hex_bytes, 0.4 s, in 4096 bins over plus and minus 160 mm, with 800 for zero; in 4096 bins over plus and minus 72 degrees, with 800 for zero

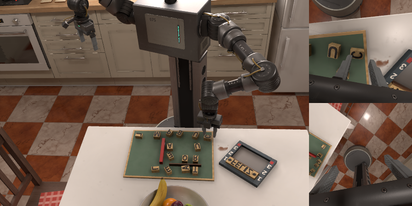R -408 808 1383, 0 100 0, -66 0 75, 110. L 150 1187 1078, 1 100 0, 90 -1 -43, 41. Camera 1999, -7 66 74, 99 10 0

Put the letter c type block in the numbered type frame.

8008018008008008000008217A584380A7FB79DA16
